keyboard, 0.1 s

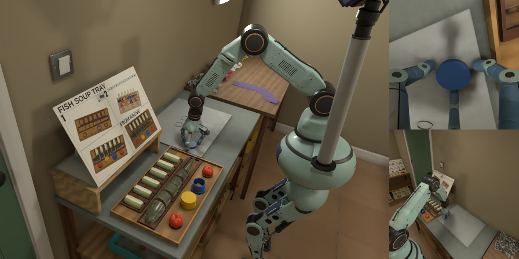R 77 860 1144, -1 100 0, -97 -1 -26, 69, tips 0 -42 147, 37 22 147, -37 21 147. Base. Camera 885, 6 56 83, 99 -11 0

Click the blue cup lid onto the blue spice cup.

> x20
